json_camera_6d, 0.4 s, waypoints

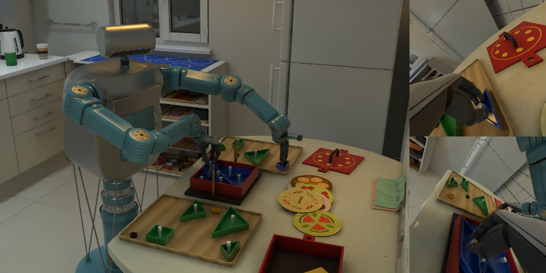R 22 102 1934, 3 93 38, 80 -25 55, 4, tips 15 36 124, 24 55 126, 6 54 125. L 338 100 2032, 1 94 35, -23 34 -91, 19, tips 15 -30 124, 24 -64 126, 7 -64 125. Base. Camera 1614, -1 -94 -35
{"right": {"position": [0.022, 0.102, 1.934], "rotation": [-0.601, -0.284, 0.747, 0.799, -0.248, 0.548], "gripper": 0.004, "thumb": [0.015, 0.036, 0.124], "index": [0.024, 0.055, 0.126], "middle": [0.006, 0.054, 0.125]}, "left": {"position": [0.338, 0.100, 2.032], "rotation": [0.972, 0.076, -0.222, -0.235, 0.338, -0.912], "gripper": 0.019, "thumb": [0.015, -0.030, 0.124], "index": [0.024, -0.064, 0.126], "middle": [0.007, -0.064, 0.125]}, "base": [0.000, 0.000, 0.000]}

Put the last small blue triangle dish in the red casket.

{"right": {"position": [0.022, 0.118, 1.940], "rotation": [-0.601, -0.284, 0.747, 0.799, -0.247, 0.548], "gripper": 0.000, "thumb": [0.017, 0.046, 0.121], "index": [0.022, 0.047, 0.123], "middle": [0.006, 0.051, 0.123]}, "left": {"position": [0.338, 0.100, 2.032], "rotation": [0.972, 0.075, -0.222, -0.234, 0.338, -0.912], "gripper": 0.003, "thumb": [0.015, -0.037, 0.124], "index": [0.024, -0.053, 0.126], "middle": [0.007, -0.055, 0.125]}, "base": [0.000, 0.000, 0.000]}
